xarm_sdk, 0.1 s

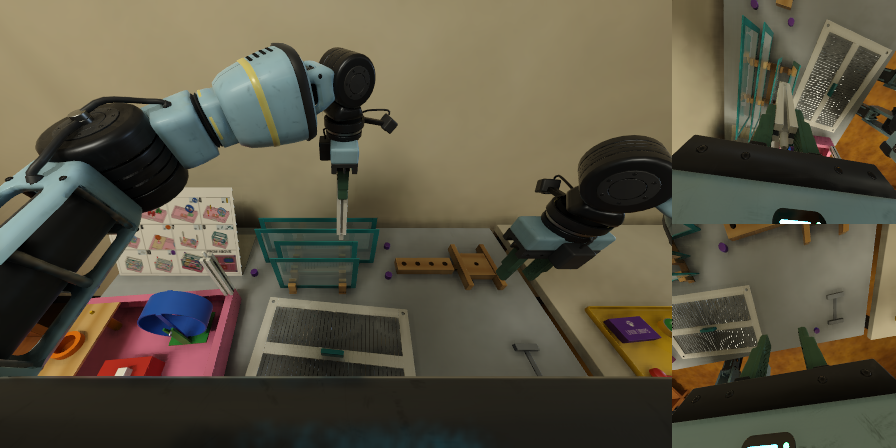R 334 -331 1083, 1 1 -100, 0 -100 -1, 40. L 507 -15 1142, 0 0 -100, -100 -1 0, 24. Base. Head 0 45. Camera 108 -1 1435, 71 0 -71, 0 -100 0
right.set_servo_cartesian([334.0, -331.4, 1083.2, -179.7, -0.3, 0.1])
right.set_gripper_position(306)
left.set_servo_cartesian([507.4, -14.9, 1141.9, -179.7, 0.0, -89.3])
left.set_gripper_position(183)
base.move(0.0, 0.0, 0.0)
head.move(0.0, 45.1)

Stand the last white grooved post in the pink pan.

right.set_servo_cartesian([334.1, -330.3, 1083.3, -179.8, -0.3, 0.1])
left.set_servo_cartesian([512.4, 37.9, 1139.1, -180.2, 0.1, -88.9])
left.set_gripper_position(0)
base.move(0.1, -0.1, 0.0)
head.move(-0.1, 45.1)
